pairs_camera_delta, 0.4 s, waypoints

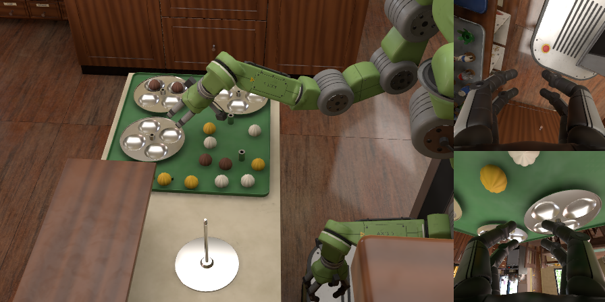R -125 -107 1501, -49 35 80, -55 59 -59, 41, tips 18 -28 146, 18 28 146, -18 28 146, -18 -28 146. L 272 391 1493, 0 71 71, 97 -15 16, 39, tips 18 27 147, 18 -27 147, -18 -27 147, -18 27 147. Base. Camera 1889, 1 -71 -71

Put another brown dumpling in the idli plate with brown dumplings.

R: position x=+56 y=+82 z=-73 rotation rx=-0.1 ry=+0.3 rz=-0.2 grip=+1 thumb thumb_x=+0 thumb_y=+0 thumb_z=+0 index index_x=+0 index_y=+0 index_z=+0 middle middle_x=+0 middle_y=+0 middle_z=+0 ring ring_x=+0 ring_y=+0 ring_z=+0 | L: position x=+0 y=+0 z=+0 rotation rx=+0.1 ry=+0.0 rz=+0.0 grip=+1 thumb thumb_x=+0 thumb_y=+0 thumb_z=+0 index index_x=+0 index_y=-1 index_z=+0 middle middle_x=+0 middle_y=-1 middle_z=+0 ring ring_x=+0 ring_y=+0 ring_z=+0 | base forward=+0 left=+0 turn_left=+0.0
